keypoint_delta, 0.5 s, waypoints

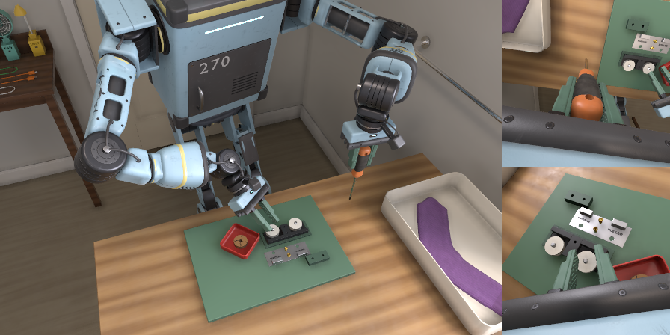R 44 875 643, 60 69 -40, -56 -1 -83, 26. L 264 694 697, 0 100 1, -97 0 -24, 31. Base. Camera 942, -1 72 70, 100 1 0

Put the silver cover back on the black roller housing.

R489497399511493594558494587 L500500500530501507470501492 B500500500
